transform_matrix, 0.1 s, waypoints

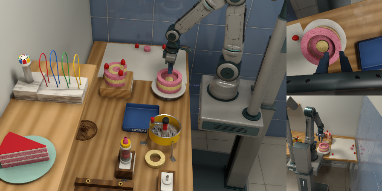R 344 -41 1036, -1 0 -100, 8 100 0, 24. Base. Camera 295 1381 2095, 10 -74 -66, -99 -16 3
matrix: -0.997 0.076 -0.014 0.344 0.076 0.997 -0.002 -0.041 0.014 -0.003 -1.000 1.036; gripper: 0.024
base: 0.000 0.000 0.000

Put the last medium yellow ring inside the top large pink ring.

matrix: -0.933 0.358 0.043 0.336 0.357 0.934 -0.021 0.063 -0.048 -0.005 -0.999 1.058; gripper: 0.016
